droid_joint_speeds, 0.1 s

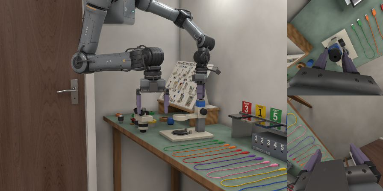R joints -22 -4 20 122 21 -101 35, 269 -380 248, 0 0 -100, -96 -27 0, 94. L joints 69 37 -105 92 -62 -17 -46, 429 204 215, 0 -1 -100, -16 -99 1, 46. Torso joints 703. Base. Camera 511 -1732 528, -20 97 -16, 98 20 0

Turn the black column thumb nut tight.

[0.00, 0.00, 0.01, 0.00, 0.00, 0.00, 0.00, 0.00, -0.23, -0.03, 0.38, -0.11, -0.28, -0.15, 1.99, 0.51, -0.001, 0.000, 0.000, 0.00]
